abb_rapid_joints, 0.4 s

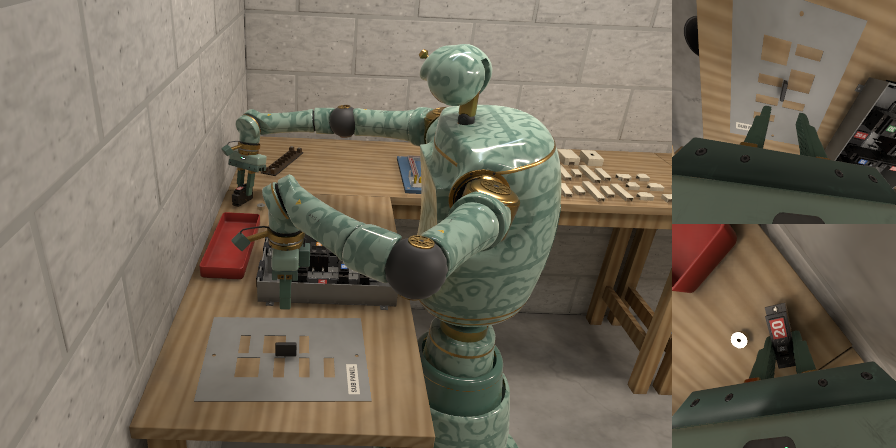R joints 89 38 -85 35 -110 93 87, 641 -412 903, 10 18 -98, 88 -48 0, 23. L joints 109 62 -97 112 131 -110 88, 454 301 1012, 1 0 -100, 5 -100 0, 36. Torso joints 306. Base. Camera 380 1212 1661, -2 -88 -47, -100 0 4
T_ROB_R: MoveAbsJ [88.8,37.5,-85.2,35.1,-110.4,93.2,86.6], vmax, fine, tool0;
T_ROB_R: g_MoveTo 23.2;
T_ROB_L: MoveAbsJ [109.4,61.7,-97.0,111.8,131.1,-110.1,88.1], vmax, fine, tool0;
T_ROB_L: g_MoveTo 36.1;
Set_torso [306.0];
Set_base [0.0,0.0,0.0];

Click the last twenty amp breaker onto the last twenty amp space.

T_ROB_R: MoveAbsJ [94.8,42.0,-86.8,45.2,-112.5,98.9,90.4], vmax, fine, tool0;
T_ROB_R: g_MoveTo 13.2;
Set_base [-0.1,0.2,0.0];
